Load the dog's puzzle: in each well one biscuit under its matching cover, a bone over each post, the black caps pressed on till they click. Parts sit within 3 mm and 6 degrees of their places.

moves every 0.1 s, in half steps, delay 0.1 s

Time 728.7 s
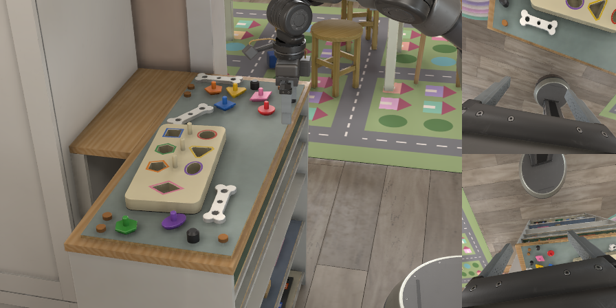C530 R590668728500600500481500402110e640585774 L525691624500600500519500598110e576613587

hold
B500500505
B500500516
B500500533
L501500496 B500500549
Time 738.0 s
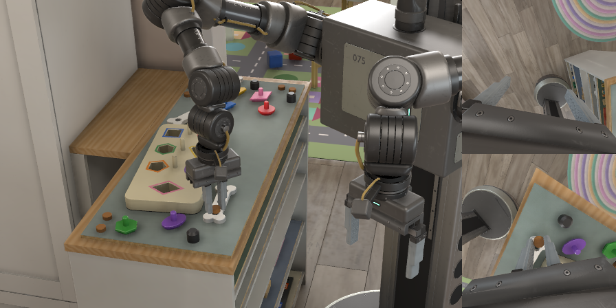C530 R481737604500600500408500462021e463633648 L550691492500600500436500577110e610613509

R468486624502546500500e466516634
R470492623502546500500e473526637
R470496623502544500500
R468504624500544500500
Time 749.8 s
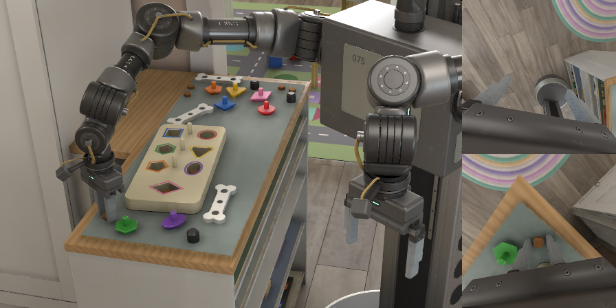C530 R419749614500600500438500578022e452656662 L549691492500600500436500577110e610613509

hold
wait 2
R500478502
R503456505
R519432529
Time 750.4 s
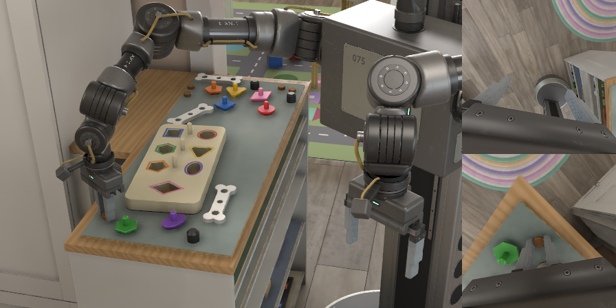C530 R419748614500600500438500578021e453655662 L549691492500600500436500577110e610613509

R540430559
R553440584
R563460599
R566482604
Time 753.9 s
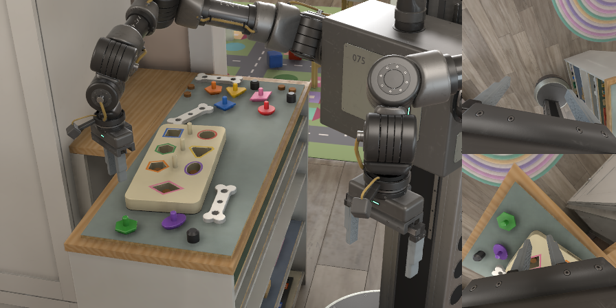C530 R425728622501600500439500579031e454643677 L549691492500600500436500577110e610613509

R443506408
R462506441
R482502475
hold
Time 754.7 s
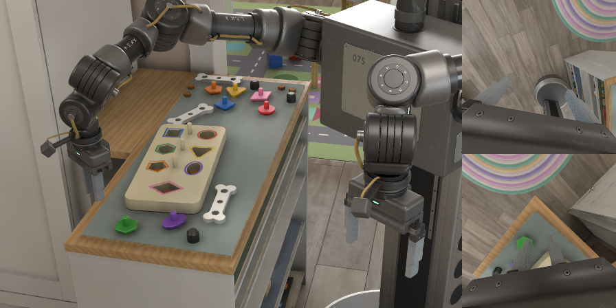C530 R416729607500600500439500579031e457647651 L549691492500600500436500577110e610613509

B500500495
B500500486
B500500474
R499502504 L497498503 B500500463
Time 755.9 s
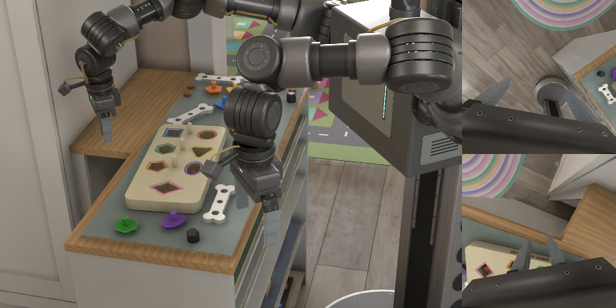C530 R416729678500600500472500596031e469647700 L497691522500600500469500595110e563613513

L500498502 B501500414
B501500415
R500500500500502500500 B501500418
B501500422
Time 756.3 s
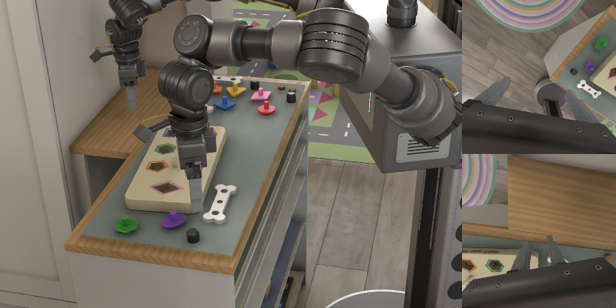C530 R430729721500600500496500600031e487647730 L471691550500600500492500600110e533613526

B501500427
B501500434
L502500498 B501500441
R500498498 B501500450
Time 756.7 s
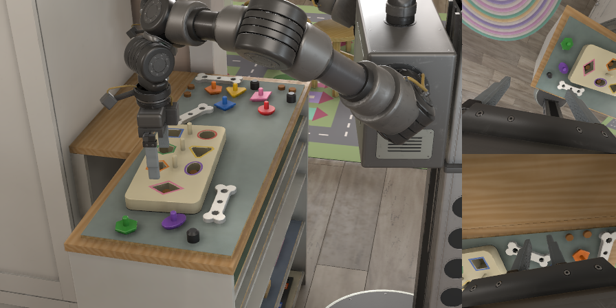C530 R449729754500600500517500599031e508647752 L455691578500600500513500599110e510613543

L501500496 B501501458
R499498496 B501501468
B500501479
R499500496500498500500 L502500498 B500501491
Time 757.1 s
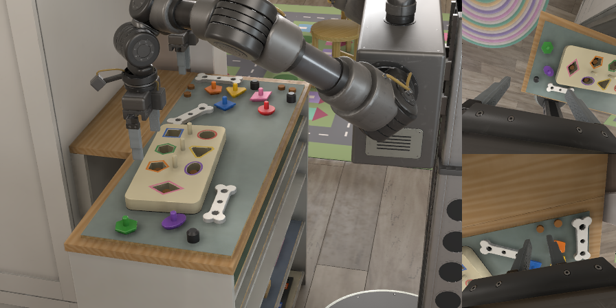C530 R462729770500600500528500596031e522647762 L449691594500600500524500597110e498613555

R497500497 L501500496
hold
hold
hold
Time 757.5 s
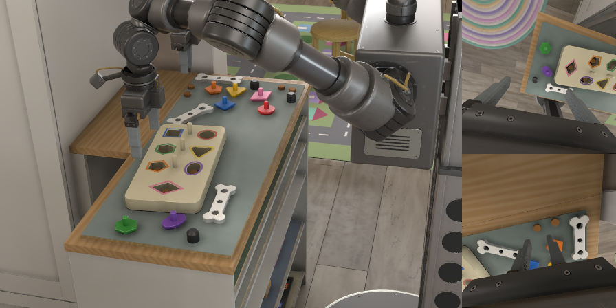C530 R463729770500600500528500596031e523647763 L449691595500600500524500597110e497613556

R502500502
hold
hold
hold
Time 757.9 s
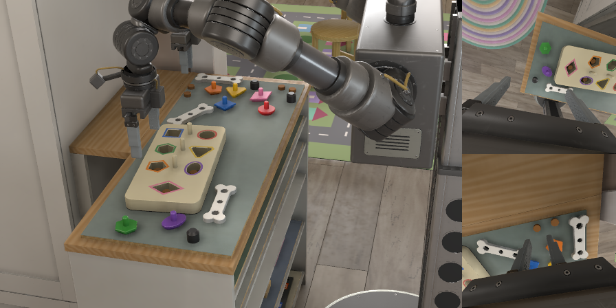C530 R463729771500600500528500596031e523647763 L449691595500600500524500597110e497613556

hold
hold
R500530498 B500500500
R497560497
R499582496
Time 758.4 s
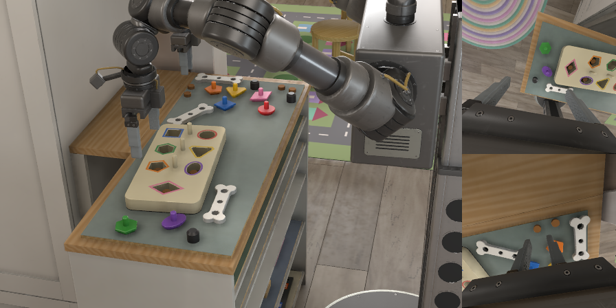C530 R463732770500600500528500596031e523647763 L449690595500600500525500597110e497613556

R495578497
R500558498
R500536498
R500522500
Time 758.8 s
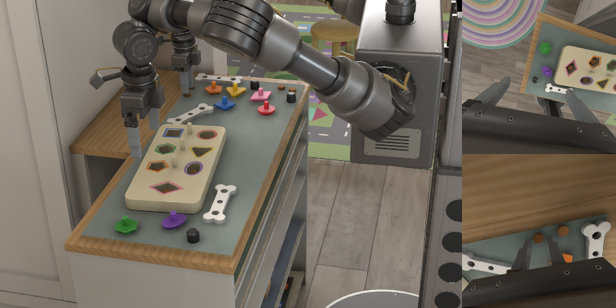C530 R463746770501600500528500596031e521657764 L448691595500600500524500597110e497613556

R500518500
R500514500
hold
hold
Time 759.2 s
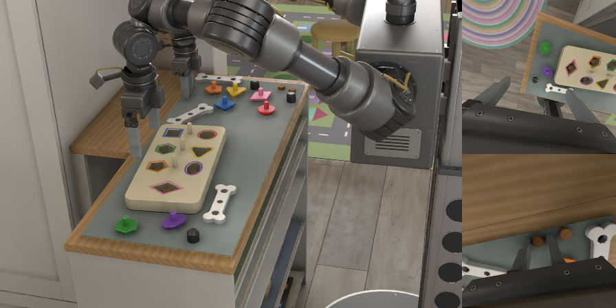C530 R462749770500600500528500596031e521659764 L448691595500600500524500597110e497613556

hold
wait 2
R500500500500498500486
hold
hold
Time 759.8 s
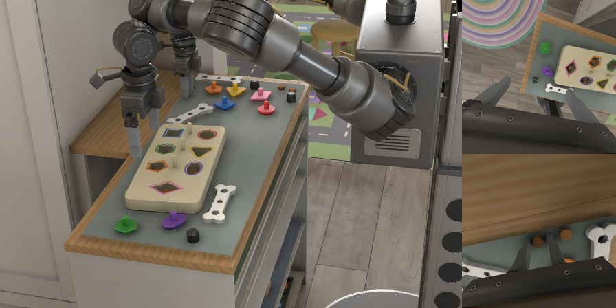C530 R462749770500600500528500596029e521659764 L448691595500600500524500597110e497613556

hold
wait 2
R500478500
R501458494
R496446456
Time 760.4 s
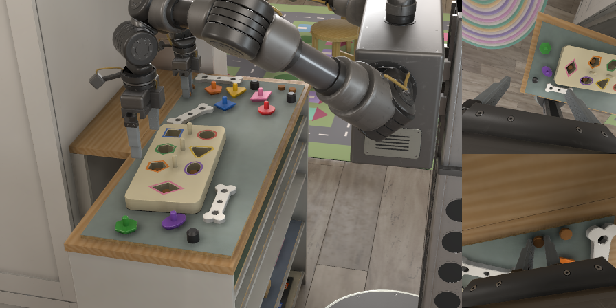C530 R462748770500600500527500596021e521659764 L448691595500600500524500597110e497613556

R493452411
R488462380500500500500
R486470374
R486478372
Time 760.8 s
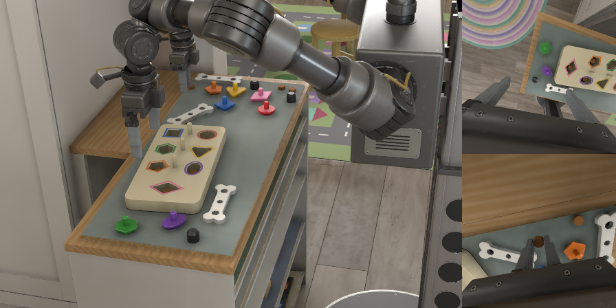C530 R461739756500600500527500596021e520652761 L449690595500600500524500597110e497613556

R486480374
R486484374e472486437
R486488372e471478424
R486494370e472482418
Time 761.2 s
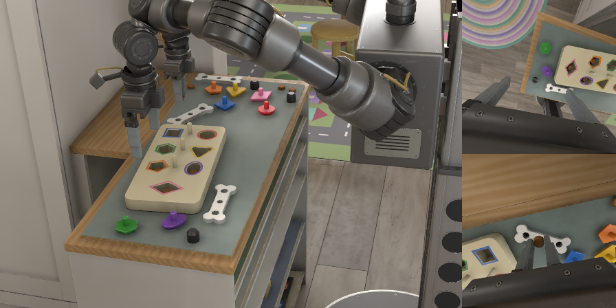C530 R459735732500600500528500596021e515650750 L448691595500600500524500597110e497613556

R486500374e472498418
R488516380e472516420
R488530392e475524424
R493538430
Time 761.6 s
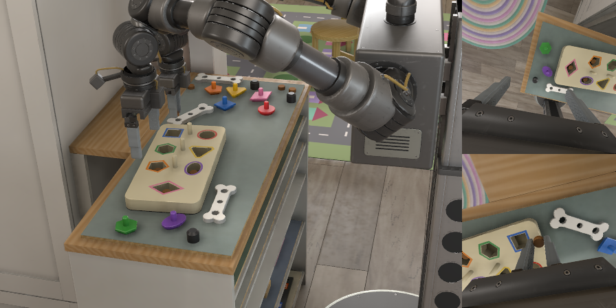C530 R456735707500600500528500596021e509649734 L449691595500600500524500597110e497613556

R497534470
R499522496
R500508502498500502500
hold
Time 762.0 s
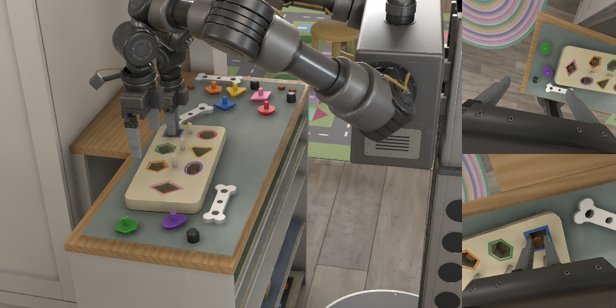C530 R455741698500600500527500596021e507653727 L448691595500600500524500597110e497613556

hold
R500500500
hold
R498502502
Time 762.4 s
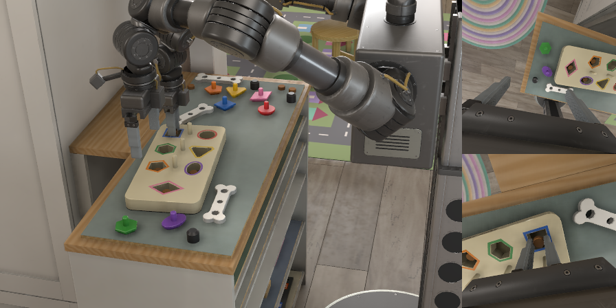C530 R455741698499600500528500596021e507653728 L448691595500600500524500597110e497613556

hold
R498500502
hold
hold
hold
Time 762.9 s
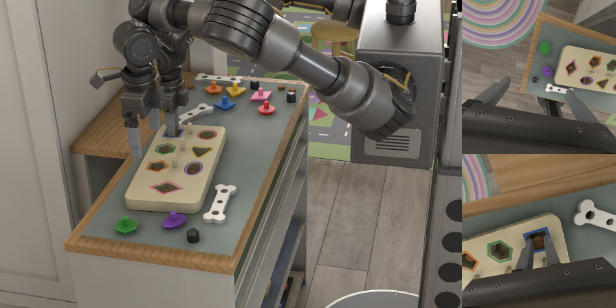C530 R455742699499600500527500596021e507653728 L448691595500600500524500597110e497613556

R500500500502500498510
hold
R502500498500500500500
hold
hold
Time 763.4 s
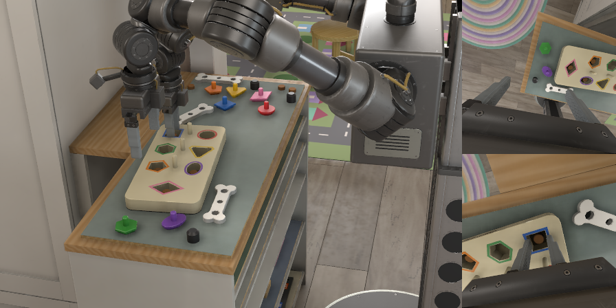C530 R455742698500600500528500596031e507653726 L448691595500600500524500597110e497613556

R500500502
hold
hold
hold
hold
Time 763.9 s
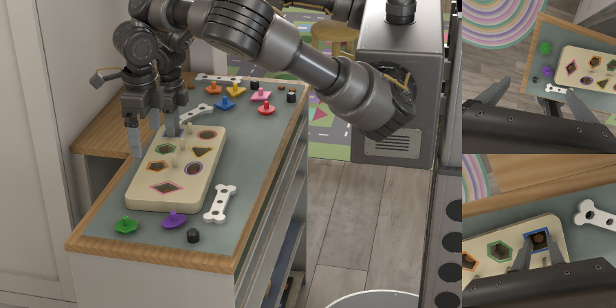C530 R455742699500600500528500596031e507653727 L448691595500600500524500597110e497613556

R500482500
R502466508
R506464546
R512476592
R515490624
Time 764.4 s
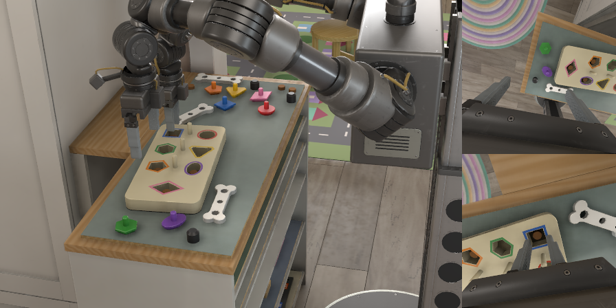C530 R455737701500600500527500596031e508650729 L448691595500600500524500597110e497613556

R515496632
R516498630
R516498628
R517500625
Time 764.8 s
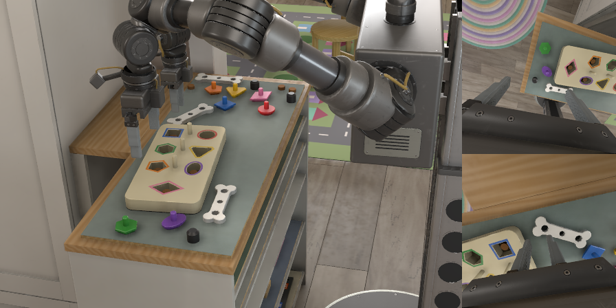C530 R458736725500600500528500596031e514648746 L448691595500600500525500597110e497613556

R516504628
R516506630
R514508630e526502543
R516508628
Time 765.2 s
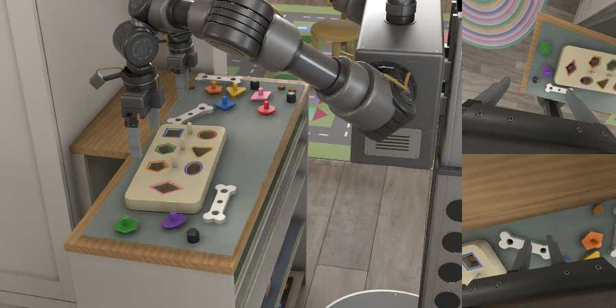C530 R461736750500600500527500596031e520649759 L449691595500600500524500597110e497613556

R515510624
R514516618e512534528
R514520608
R509516568
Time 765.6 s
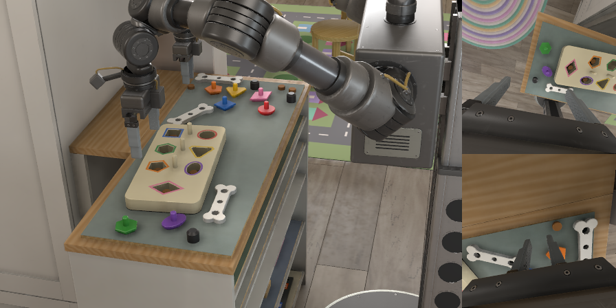C530 R464738774500600500527500596031e524652765 L449691595500600500524500597110e497613556

R505504530
R500498502
hold
hold
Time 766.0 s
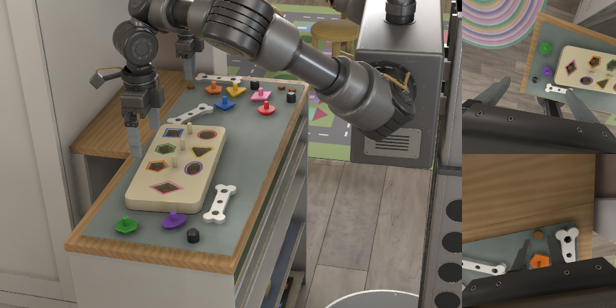C530 R465740783500600500527500596031e524655767 L448691595500600500524500597110e497613556

hold
R500526498
R500546498
R502552498
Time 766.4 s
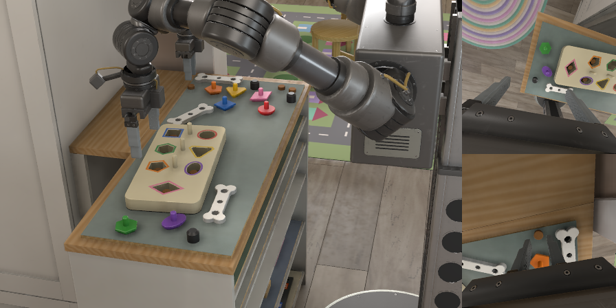C530 R465741783500600500527500596031e524655767 L448691595500600500525500597110e497613556

R500536500e496530499
R500518500e498522500
hold
hold
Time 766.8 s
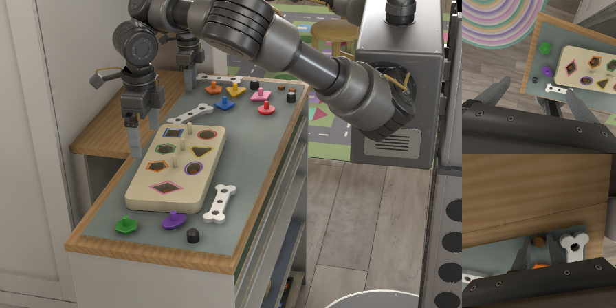C530 R465749782500600500527500596031e523661767 L448691595500600500524500597110e497613556

hold
hold
R500500500500500500486
hold
hold
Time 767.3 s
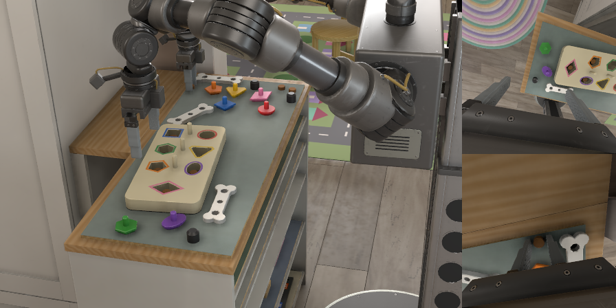C530 R465749782500600500528500596023e523662767 L448691595500600500524500597110e497613556

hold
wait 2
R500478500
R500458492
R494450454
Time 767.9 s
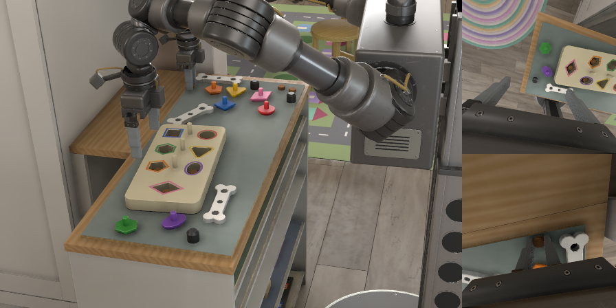C530 R465748782500600500528500596021e523661767 L448691595500600500524500597110e497613556

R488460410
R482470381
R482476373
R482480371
